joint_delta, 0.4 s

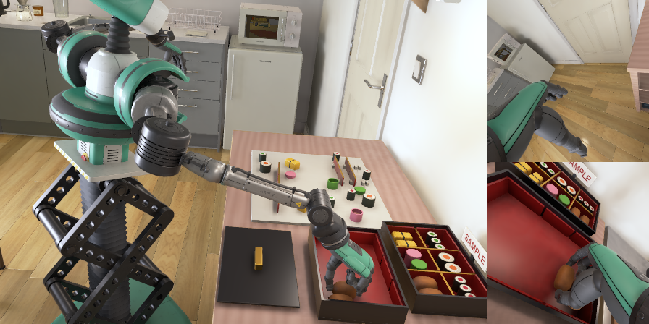R joints 94 123 -103 81 93 -43 1, 194 -768 31, -7 5 -100, 73 -68 -9, 31, tips 15 15 124, 15 78 125, 6 44 68, -10 41 60, -21 40 54. L joints 65 96 -42 132 75 -75 50, 423 338 211, 0 0 -100, -98 -18 0, 96, tips 15 12 123, 21 -106 124, 4 -106 125, -13 -107 122, -28 -104 102. Torso joints 252. Base. Camera -503 -1208 689, 59 69 -43, 78 -62 7

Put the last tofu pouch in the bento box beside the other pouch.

R501498495497501504499486t501503500i501496499m500500501r500500500l501500501 B500500500
